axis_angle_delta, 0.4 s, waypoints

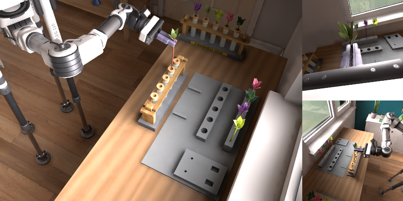R 622 445 1075, 87 42 -24, 43 -90 0, 5. Base. Camera 1271 -163 1880, -47 37 -80, 60 80 1

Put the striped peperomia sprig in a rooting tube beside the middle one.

position: 0.0 0.0 -6.6; gripper: 0.7
base: 0.0 0.0 0.0
